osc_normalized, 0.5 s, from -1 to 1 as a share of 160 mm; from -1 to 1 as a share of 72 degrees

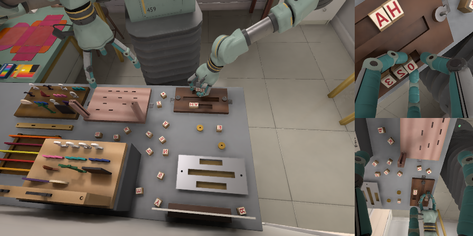R 380 -200 280, 0 0 -100, -77 64 0, 142, tips 0 -82 147, 71 41 147, -71 41 147. L 344 91 38, -11 -37 -92, -23 -89 38, 26, tips 0 21 147, 18 -10 146, -19 -10 146. Base. Camera 812 -42 640, -49 3 -87, 18 98 -7

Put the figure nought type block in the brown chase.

[0.001, 0.001, 0.000, 0.000, 0.000, 0.000, -1.00, 0.000, 0.000, 0.000, 0.000, 0.000, 0.000, 0.000, 0.000, 0.000, 0.005, 0.042, -0.019, -0.003, -0.004, 0.000, 0.85, 0.000, 0.000, 0.000, 0.000, 0.000, 0.000, 0.000, 0.000, 0.000, 0.000, 0.000, 0.000]
